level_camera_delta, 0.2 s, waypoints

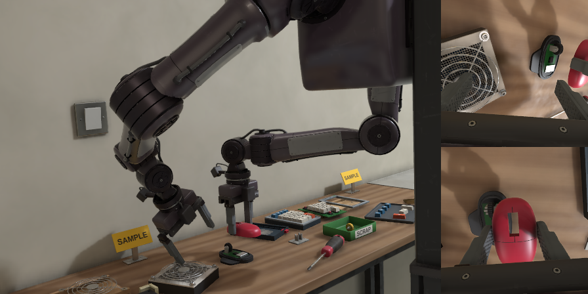R 29 384 1235, -1 100 -1, 69 1 72, 57. L -87 370 1101, 35 87 36, 61 -50 61, 110. Base. Camera 459, -1 13 99, 100 7 0

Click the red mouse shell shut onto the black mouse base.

R495503494500500500494 L500500500 B500500500
